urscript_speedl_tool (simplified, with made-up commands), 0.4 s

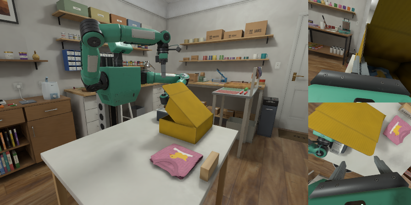R 56 56 883, 4 100 -2, -1 -2 -100, 86. L 252 261 1004, 81 0 -58, -58 -4 -81, 2. Base. Camera 401, 0 25 97, 100 0 0

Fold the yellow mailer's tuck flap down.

right: speedl(in_tool([0.099, -0.020, 0.019, 0.03, -0.03, -0.69]), a=5)
right: rq_move(55)
left: speedl(in_tool([0.000, -0.001, 0.000, 0.00, 0.00, 0.00]), a=5)
left: rq_move(255)
set_base([0.000, 0.000, 0.000])
